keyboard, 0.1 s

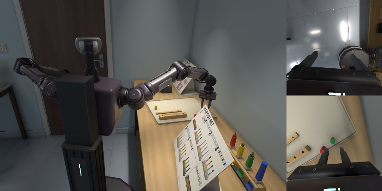R 474 607 1159, -1 100 -1, 97 0 -24, 37. L -574 703 1276, 0 100 0, 99 0 -17, 110. Base. Camera 706, 1 41 91, 100 -2 0

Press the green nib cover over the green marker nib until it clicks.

R> a1 f7 w4
